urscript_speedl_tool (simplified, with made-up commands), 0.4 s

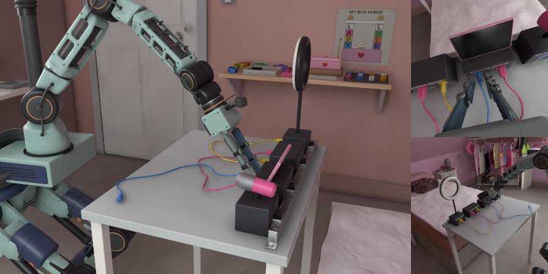R 121 432 992, 51 83 -21, -38 0 -92, 28. Base. Camera 488, 0 33 94, 100 0 0

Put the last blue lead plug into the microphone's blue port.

speedl(in_tool([-0.017, 0.007, -0.053, -0.02, 0.00, 0.03]), a=5)
rq_move(203)
set_base([0.000, 0.000, 0.000])
